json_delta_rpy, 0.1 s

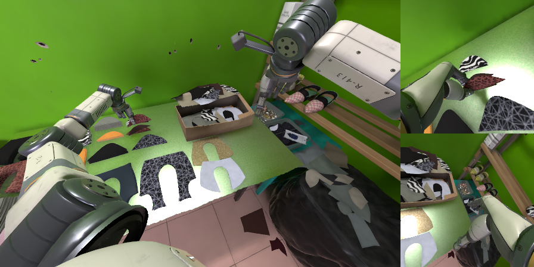R 511 43 327, 0 0 -100, 100 0 0, 96, tips 15 -12 123, 21 106 124, 4 106 125, -13 107 122, -28 104 102. L 391 608 89, -4 -18 -98, -49 -86 17, 0, tips 15 -37 126, 24 -50 126, 7 -52 127, -10 -41 61, -22 -40 55. Camera 109 39 568, 59 33 -74, 49 -87 0

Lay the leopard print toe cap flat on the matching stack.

{"left": {"position": {"x": -3.0, "y": 6.0, "z": -12.4}, "rotation": {"roll": -0.2, "pitch": 0.0, "yaw": -0.1}}}
